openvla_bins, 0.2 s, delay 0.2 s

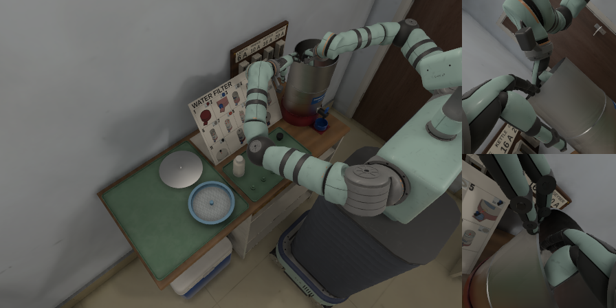R 308 -347 1170, 0 56 83, -20 -81 54, 40, tips 10 12 104, 18 64 105, 3 64 105. L 232 -325 1109, 42 11 90, -58 80 17, 81, tips 13 11 103, 18 -85 105, 4 -90 105. Base. Camera 1870, 0 -55 -83

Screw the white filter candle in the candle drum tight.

127 128 127 128 133 136 78 128 128 128 128 128 128 128 128 128 128 128 128 128 128 128 223 128 128 128 128 128 128 128 128 128 128 128 128
